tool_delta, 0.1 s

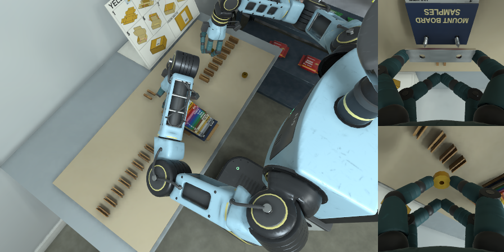R 66 687 629, -23 97 -6, 22 -1 -98, 18, tips 19 -16 130, 19 18 131, -19 6 126, -19 -6 127. L -81 709 449, -29 94 19, -56 -1 -83, 84, tips 19 49 131, 19 -51 131, -19 -6 126, -19 5 126. Base. Camera 1674, -1 91 41, 100 1 0

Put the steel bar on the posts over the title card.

R500500500500500500485t500514494i500476490m500491495r500510495 L503500502500501500485t500482500i500529498m500508496r500493496 B500500500
